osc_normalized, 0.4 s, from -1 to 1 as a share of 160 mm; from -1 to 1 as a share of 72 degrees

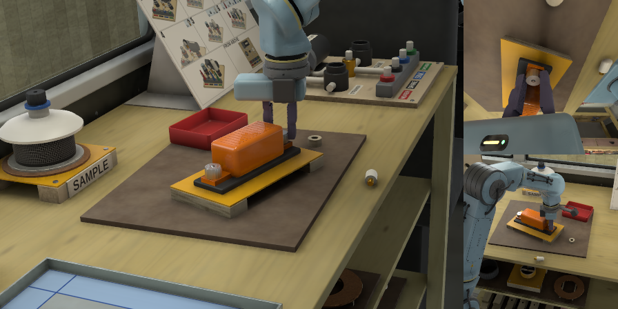R 501 -194 925, 1 0 -100, -97 -26 -1, 23. Camera 97 807 1331, 42 -83 -38, -90 -43 -6

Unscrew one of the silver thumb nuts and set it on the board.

[-0.009, 0.015, 0.000, 0.000, 0.000, -0.149, 0.09]
